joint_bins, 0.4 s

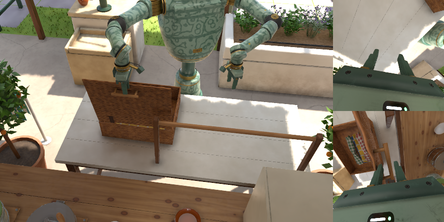R joints 99 53 -87 54 -135 123 71, 523 -496 510, 3 0 -100, 92 -39 3, 30. L joints 84 25 -97 93 113 -96 8, 446 93 335, 0 -1 -100, -100 -1 0, 54. Torso joints 600. Base. Camera 1574 -593 1474, -66 18 -73, 27 96 0

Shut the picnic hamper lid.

123 129 130 130 130 123 132 70 128 128 128 128 128 128 128 125 128 128 128 128
